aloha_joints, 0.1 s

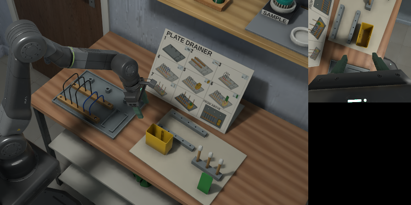R joints 25 28 90 -18 50 55, 475 -319 204, 10 -30 -95, -94 -34 1, 70. Torso joints 482. Base. Camera -339 -870 1429, 54 33 -77, 56 -83 4
[0.437, 0.493, 1.576, -0.306, 0.867, 0.962, 0.63, 0.482, 0.000, 0.000, 0.000]

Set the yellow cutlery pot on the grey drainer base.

[0.491, 0.567, 1.503, -0.334, 0.900, 1.095, 0.63, 0.482, 0.000, 0.000, 0.000]
